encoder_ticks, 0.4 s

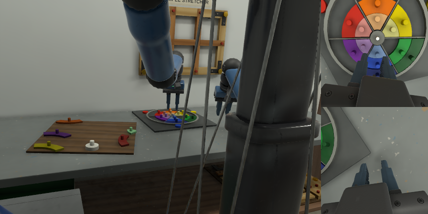R joints 7 -1 123 -5 -100 12, 479 -286 81, 36 -14 -92, -36 -93 0, 28. L joints -31 44 56 -1 -91 7, 627 -108 79, 15 -7 -99, -40 -92 0, 28. Torso joints 676. Base. Camera -544 402 409, 90 -35 -26, -35 -94 4
2127,2040,3451,1986,908,2184,28,1695,2553,2689,2037,1010,2132,28,676,0,0,2048

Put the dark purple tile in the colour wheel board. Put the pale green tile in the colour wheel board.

2026,2060,3433,1939,869,2309,28,1782,2512,2764,2045,956,2090,28,676,0,0,2048
